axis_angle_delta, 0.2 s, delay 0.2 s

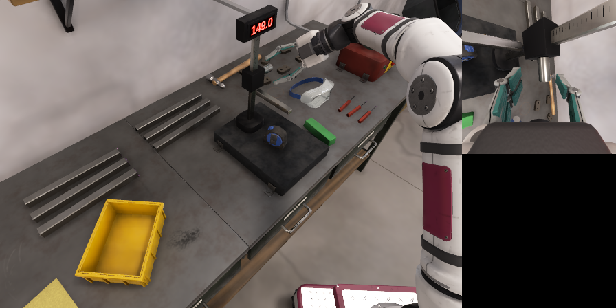R 564 -667 207, 72 -23 -65, 44 -57 69, 64. Camera 669 48 662, 3 -63 -77, -100 -4 -1

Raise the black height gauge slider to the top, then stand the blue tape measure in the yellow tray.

position: -4.8 2.7 -0.9; rotation: 0.64 -0.26 -0.72 16.0
